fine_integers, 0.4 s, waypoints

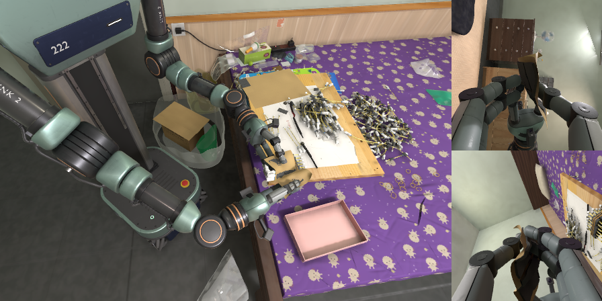R 651 90 862, 39 92 0, -31 13 -94, 0, tips 0 -7 147, 12 5 147, -12 5 148. L 592 131 863, 92 -39 -8, 7 -3 100, 17, tips 0 19 146, 12 -16 146, -12 -16 146. Camera 683 -233 1390, -35 47 -81, 79 61 1
65054,9036,86247,-14645,5748,-470,0,0,-743,14687,1151,457,14670,-1151,547,14772,59171,13131,86338,14426,9504,8801,1726,0,1882,14567,1151,-1552,14626,-1151,-1556,14626

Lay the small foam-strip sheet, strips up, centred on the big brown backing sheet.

65025,8991,86253,-14627,5757,-445,0,0,972,13851,1151,-679,14108,-1152,-709,14188,60171,13141,86338,14450,9617,8798,1489,0,1727,14563,1151,-1556,14627,-1151,-1527,14621
